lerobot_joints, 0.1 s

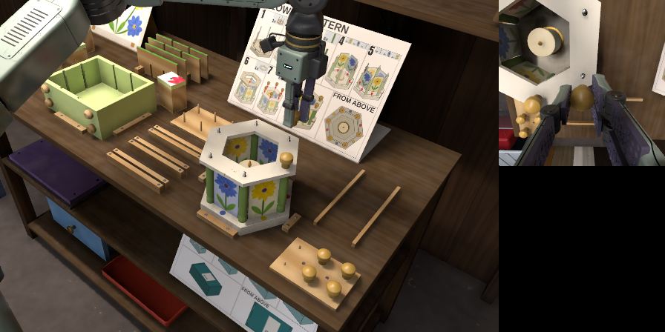R joints 9 112 94 76 67 92 -152, 615 -442 209, 0 0 -100, 92 -38 0, 23. Torso joints 618. Camera -140 -526 701, 75 17 -64, 25 -97 4
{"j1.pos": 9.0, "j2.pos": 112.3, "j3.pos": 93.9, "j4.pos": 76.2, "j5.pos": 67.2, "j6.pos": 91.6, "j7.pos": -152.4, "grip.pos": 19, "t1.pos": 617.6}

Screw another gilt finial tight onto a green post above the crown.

{"j1.pos": 8.9, "j2.pos": 112.2, "j3.pos": 94.4, "j4.pos": 76.2, "j5.pos": 67.2, "j6.pos": 91.1, "j7.pos": -155.1, "grip.pos": 0, "t1.pos": 617.6}
